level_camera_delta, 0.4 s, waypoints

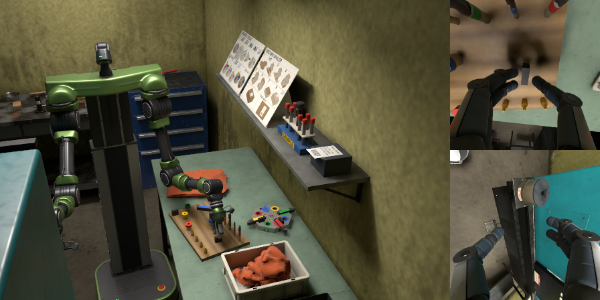R -636 1158 1208, 17 74 -65, 20 -67 -71, 70, tips 0 -44 146, 12 43 147, -12 43 147. L -52 1316 1679, 0 100 0, 33 0 -95, 22, tips 0 20 146, 12 -19 147, -12 -18 146. Base. Camera 1386, -1 46 89, 100 1 0

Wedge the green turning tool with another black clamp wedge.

R500500500500500500501t500499500i500501500m500501500 L499517500500500500499t500500501i500500500m500500500 B500500500
